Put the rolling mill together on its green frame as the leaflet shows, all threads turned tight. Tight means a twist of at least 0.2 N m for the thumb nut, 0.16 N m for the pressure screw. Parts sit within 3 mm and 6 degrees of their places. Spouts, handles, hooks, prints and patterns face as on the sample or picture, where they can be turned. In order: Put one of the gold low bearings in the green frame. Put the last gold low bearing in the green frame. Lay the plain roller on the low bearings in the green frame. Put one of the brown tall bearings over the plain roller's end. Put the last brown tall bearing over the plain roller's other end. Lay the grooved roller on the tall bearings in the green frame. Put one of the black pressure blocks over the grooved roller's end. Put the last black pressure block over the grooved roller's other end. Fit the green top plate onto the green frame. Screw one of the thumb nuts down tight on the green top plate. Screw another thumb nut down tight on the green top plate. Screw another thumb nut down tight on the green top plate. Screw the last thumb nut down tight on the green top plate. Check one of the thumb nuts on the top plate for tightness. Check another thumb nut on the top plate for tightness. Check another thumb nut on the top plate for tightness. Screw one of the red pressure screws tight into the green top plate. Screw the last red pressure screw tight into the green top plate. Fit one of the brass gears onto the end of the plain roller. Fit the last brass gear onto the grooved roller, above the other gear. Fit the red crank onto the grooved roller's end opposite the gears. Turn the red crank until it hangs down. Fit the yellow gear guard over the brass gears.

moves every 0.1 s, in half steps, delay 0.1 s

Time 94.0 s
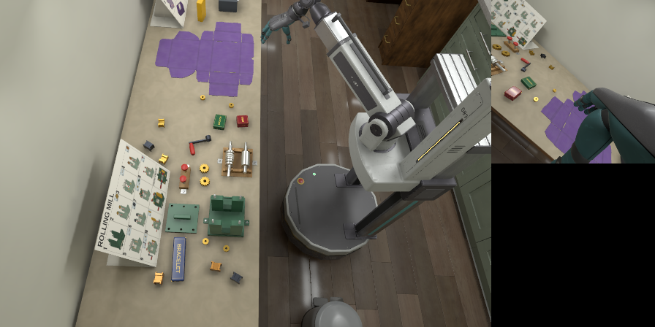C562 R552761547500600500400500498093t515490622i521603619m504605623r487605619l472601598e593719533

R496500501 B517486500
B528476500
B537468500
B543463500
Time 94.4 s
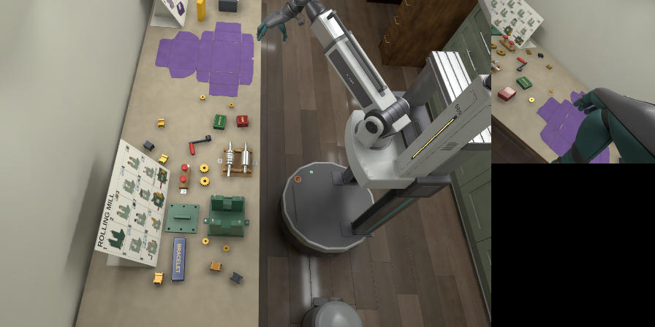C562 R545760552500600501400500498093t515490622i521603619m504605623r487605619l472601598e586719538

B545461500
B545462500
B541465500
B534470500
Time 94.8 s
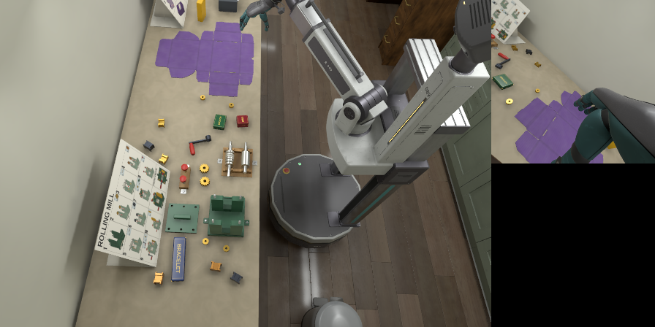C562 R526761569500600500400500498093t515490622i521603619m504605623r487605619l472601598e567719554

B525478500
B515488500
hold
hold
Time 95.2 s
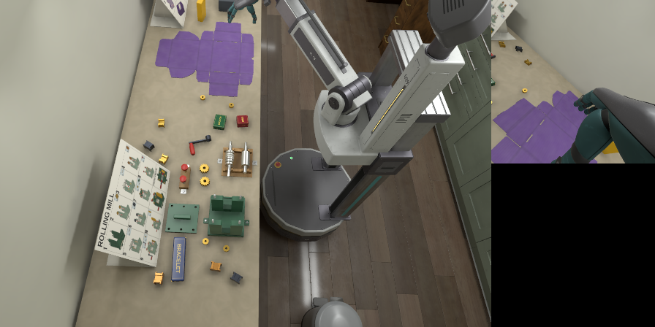C562 R514761579501600500400501498093t515490622i521603619m504605623r487605619l472602598e556719563

hold
hold
hold
hold
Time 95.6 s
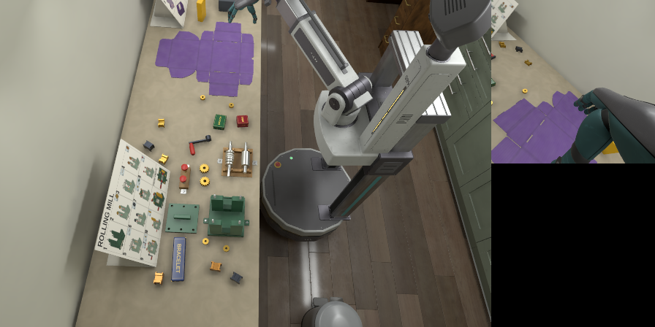C562 R515760578500600500400500498093t515490622i521603619m504605623r487605619l472601598e556719563

hold
R486506488t500502500i500499501m500498500r500498500l500499501
R472514473t500505500i500496501m500495500r500495500l500497502
R453524452t500508500i500493502m500492500r500492500l500494503
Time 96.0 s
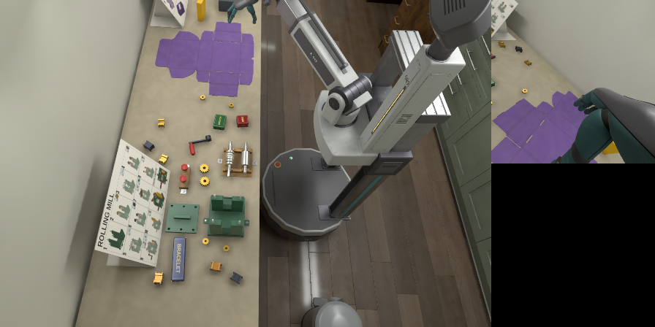C562 R514761577500600500400500498093t515491622i521603619m504605623r487605620l472601599e555719562

R437534436502498499500t500510500i500491503m500490500r500490500l500493504
R428538427t500511500m500489500r500490500l501492504
R424538424t500511500i500494502m500489500r500490500l501493503
R424540424503500501500t500511500i500493501m500489500r500489500l500493503
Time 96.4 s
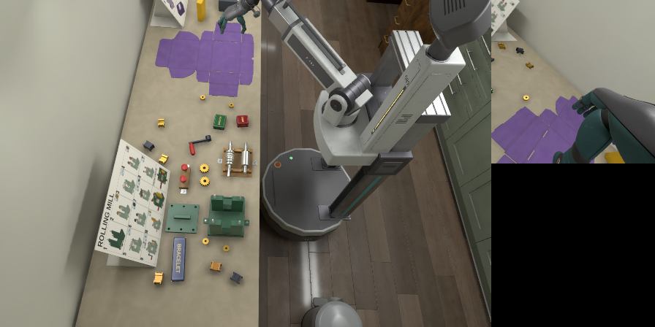C562 R502767565501600501400501497077t515502622i521594622m504593623r488593620l472593603e545725552

R424540424503498501500t500509500i500491501m500489500r500489500l500492503
R424540424t500506500i500489501m500495500r500491500l500491503
R423540426t500505500i500494500m500495500r500496500l500495501
R423542424501500502500t500505500m500496500r500497500l500496501
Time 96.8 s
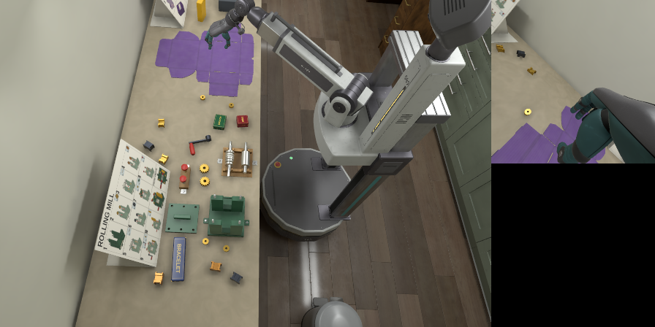C562 R486776550501600503400501497054t515513622i521584623m504581623r488580620l472583606e533732539

R424542424503498501500t500499500i500499500m500497500
R425542426t500500499i500496500
R425542426t500499500i500501500
R425542426501500502500t501508499i500496500m500497500
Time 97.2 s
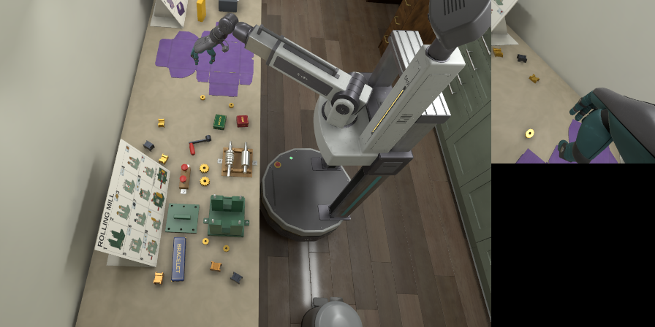C562 R470785534501600504400501496048t515516622i521580623m504577623r488577620l472579607e519739526

R427542425t500499500i500499500m500499500
R428544427501498502500t500502500i500499500
R426546428503498501500t499499500i500499500m500502500
R426546428i500499500m500501500
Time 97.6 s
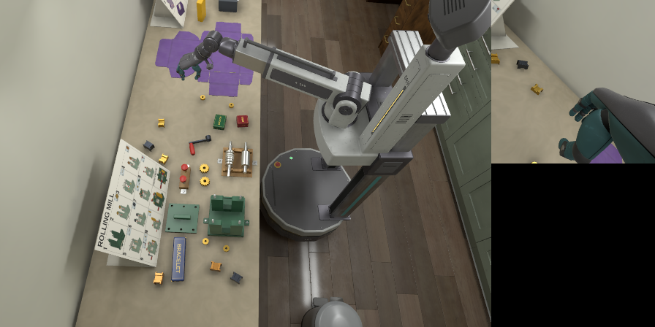C562 R454794518500600505400501495044t515518622i521578623m504576623r488577620l472579607e505746513

R428548429
R429550431501498502500
R429554431
R429556433
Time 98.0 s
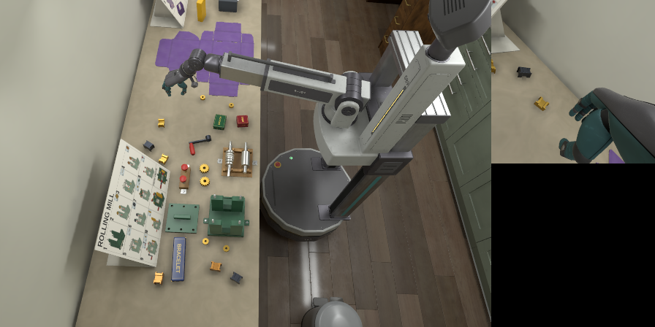C562 R439804503500600506400501494043t515519622i521577623m504577623r488577620l472579607e491755500

R435562437503498501500
R444570445
R452574457
R468562473
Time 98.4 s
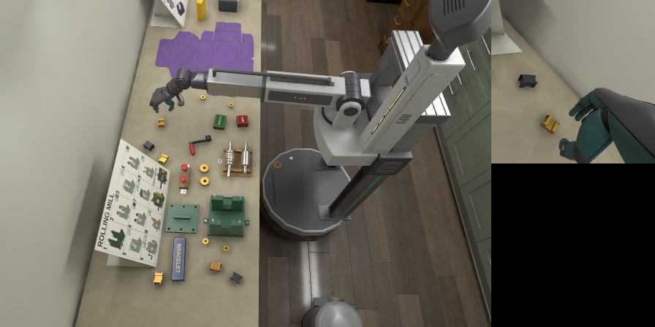C562 R425817489500600508400500493043t515519622i521577623m504577623r488577620l472579607e477766488

R482544485
R494522496
R498508501
hold
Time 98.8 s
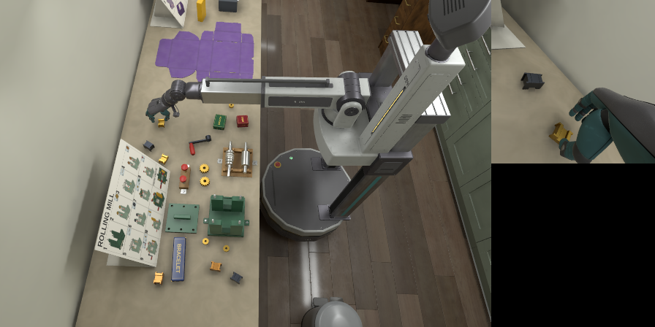C562 R420827485500600508400500493043t515519622i521577623m504577623r488577620l472579607e473775485

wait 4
R499500503
hold
hold
hold
R501510502502500499500
R499522503t500501500i500496500m500498500r500498500l500498500
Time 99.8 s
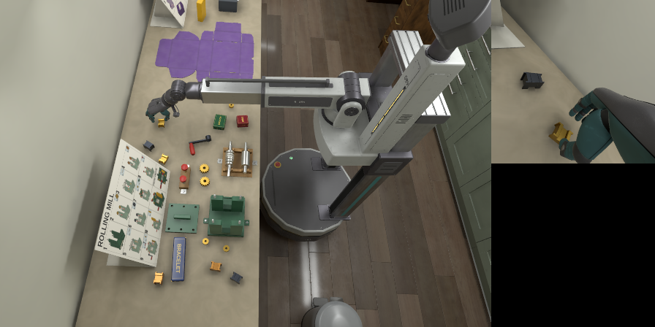C562 R420828485499600508400500493043t515519622i521577623m504577623r488577620l472579607e473775485

R499534503502498499500i500497500r500496500l500496501
R499540503t501506499i500495499
R499534503t500501500i500498500m500498500
R499522503t500502501m500497500
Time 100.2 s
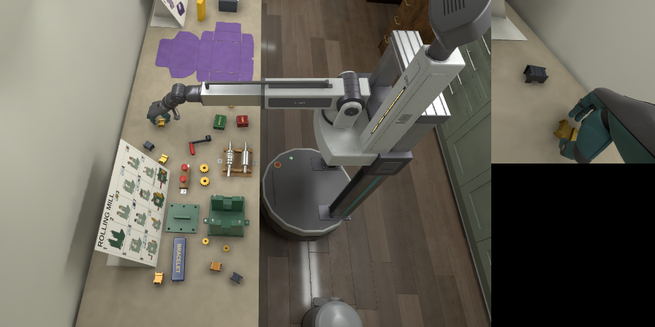C562 R420834486500600509400500492039t515520622i521573623m504575623r488574620l472576608e472780485

Rt500506499i500496500m500497499
Rt500500501i500501500m500499500
Rt500503500i500497500m500499500r500497500l500498500
Rt501509498i500494499m500497500r500494500l500494500
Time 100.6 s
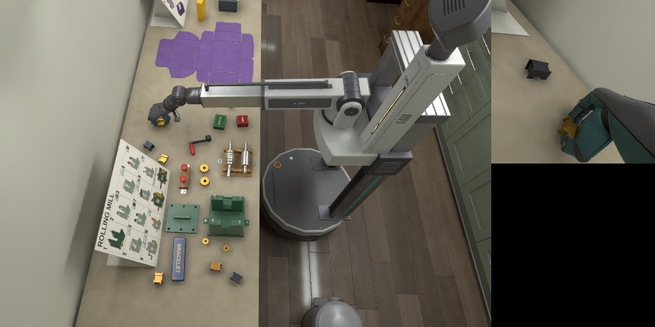C562 R420837486500600509400500492032t515524622i521570623m504572623r488574620l472575608e472783485

Rt502518495i500488498m500494499r500492500l500492500
Rt502521493i500488497m500493498
Rt501517494
R500492500t501518494i499486497m500495499r500495498l500497500
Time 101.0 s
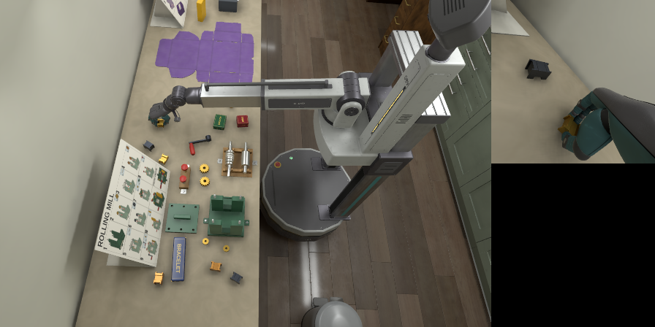C562 R420837486500600509400500492023t516530621i521567623m504568622r488567620l472567608e472783485

R500484500r500494498
R501476502r500495499
R499474503t501519493r500498499
R498482501
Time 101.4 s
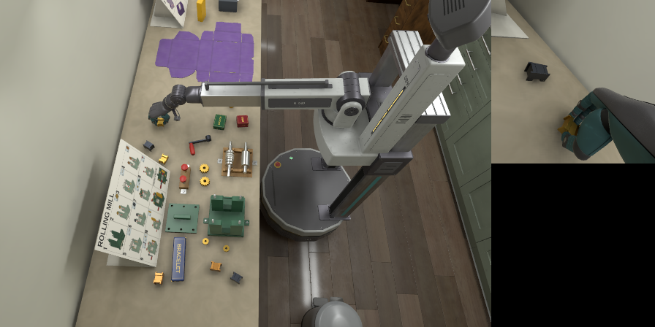C562 R420834486500600509400500492022t516529621i521566623m504567622r487565619l472565608e472780485

hold
hold
hold
R505482496500496500500
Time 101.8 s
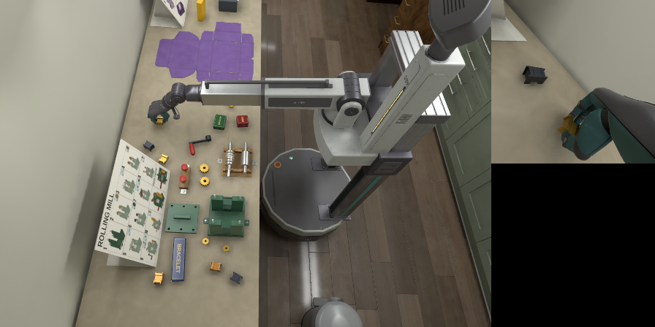C562 R420832486500600509400500492022t516529621i521567623m504567622r487566619l472564608e472779485

R511462488500488500500
R522440472500480500500
R534428457500474500500
R546426443499468498500
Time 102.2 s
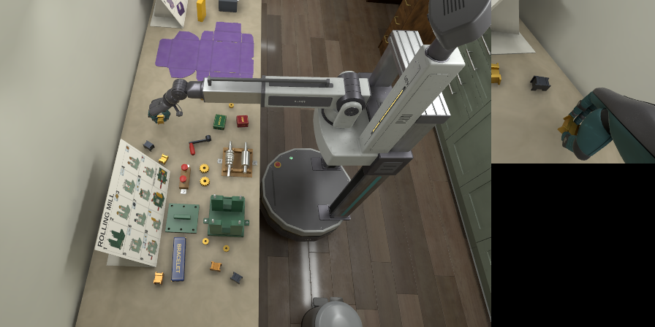C562 R423823482499600509402500482022t516529621i521567623m504567622r487566619l472564608e475772484

R554430434499466498500
R558438426500468500500
R561444423500468500500
R562450421499466498500
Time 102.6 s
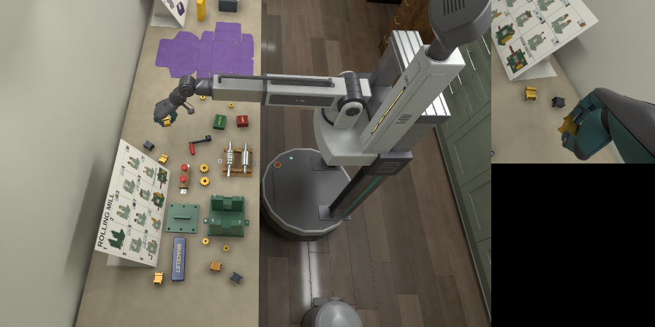C562 R435809467496600509409501459022t516529621i521567623m504567622r487566619l472564608e484760478

R564454418499466498500
R565460416497468499500
R567464415497468499500
R567468415499466498500
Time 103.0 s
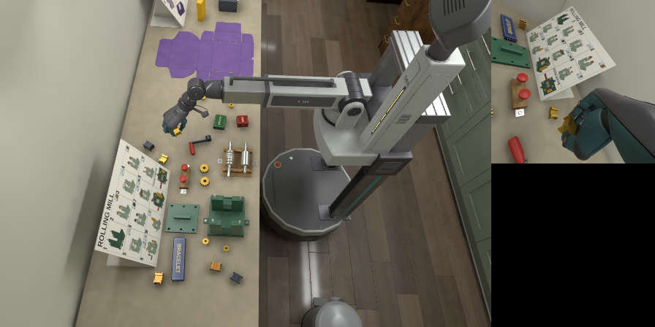C562 R448800449495600508421501439022t516529621i521567623m504567622r487566619l472564608e494752468

R567470415499466498500
R567474415499468498500t500518493r501499500
R569478414499468498500
R568478412497466499500
